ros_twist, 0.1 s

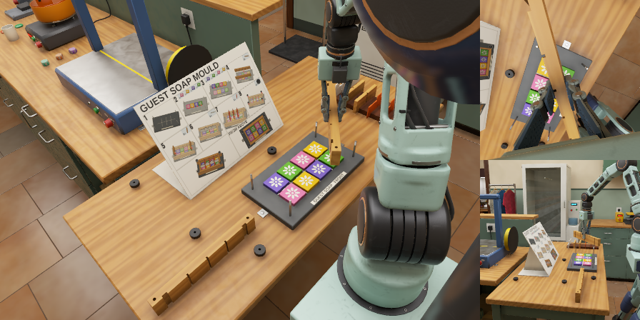R 361 -323 174, 1 -1 -100, -78 -62 0, 21. Base. Camera -51 341 774, 56 -44 -70, -69 -72 -10

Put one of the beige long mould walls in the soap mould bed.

twist: {linear: {x: -0.140, y: 0.225, z: 0.006}, angular: {x: -0.04, y: -0.03, z: -1.21}}
gripper: {position: 0.013}
cmd_vel: {linear: {x: 0.000, y: 0.000}, angular: {z: 0.00}}
